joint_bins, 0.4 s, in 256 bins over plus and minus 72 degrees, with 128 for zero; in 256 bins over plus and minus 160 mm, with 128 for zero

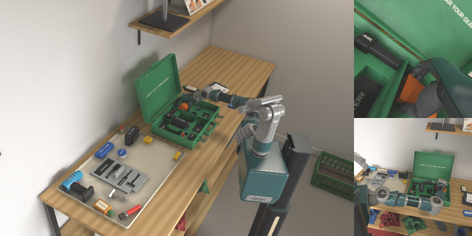R joints 123 112 -125 77 88 -35 -10, 374 -710 40, 19 -7 -98, 89 -40 21, 51, tips 15 15 124, 24 81 125, 6 81 125, -10 43 56, -22 42 51. Torso joints 623. Base. Camera 384 950 1284, 1 -78 -62, -100 -7 7

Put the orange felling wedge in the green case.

128 128 128 128 129 128 127 151 128 119 129 128 134 128 128 134 129 128 128 128 128 128 128 128 128 128 128
